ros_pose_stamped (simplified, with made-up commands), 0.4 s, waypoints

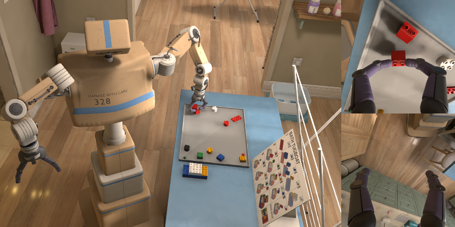R 406 -393 368, 0 0 -100, 0 100 0, 126, tips 0 -74 146, 0 74 147. L -54 543 32, 0 0 -100, -8 100 0, 26, tips 0 22 130, 0 -20 130. Base. Camera 1354 -312 1431, -68 33 -66, 40 92 5
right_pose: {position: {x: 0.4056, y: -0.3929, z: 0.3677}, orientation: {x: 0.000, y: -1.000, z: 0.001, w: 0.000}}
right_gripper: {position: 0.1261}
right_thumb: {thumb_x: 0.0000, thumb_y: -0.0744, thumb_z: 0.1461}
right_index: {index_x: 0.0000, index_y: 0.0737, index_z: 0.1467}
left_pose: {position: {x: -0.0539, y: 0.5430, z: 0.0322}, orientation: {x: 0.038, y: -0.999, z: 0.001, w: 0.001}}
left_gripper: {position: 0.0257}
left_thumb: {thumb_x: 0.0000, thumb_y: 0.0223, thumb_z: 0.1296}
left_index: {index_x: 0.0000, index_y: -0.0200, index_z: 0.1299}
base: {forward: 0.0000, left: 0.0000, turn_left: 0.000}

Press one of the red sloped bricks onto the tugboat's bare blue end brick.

right_pose: {position: {x: 0.4062, y: -0.3933, z: 0.3673}, orientation: {x: 0.000, y: -1.000, z: 0.000, w: 0.000}}
right_index: {index_x: 0.0000, index_y: 0.0736, index_z: 0.1468}
left_pose: {position: {x: 0.0091, y: 0.5164, z: 0.0653}, orientation: {x: 0.110, y: -0.994, z: 0.000, w: 0.001}}
left_gripper: {position: 0.0106}
left_thumb: {thumb_x: 0.0000, thumb_y: 0.0150, thumb_z: 0.1268}
left_index: {index_x: 0.0000, index_y: -0.0109, index_z: 0.1267}
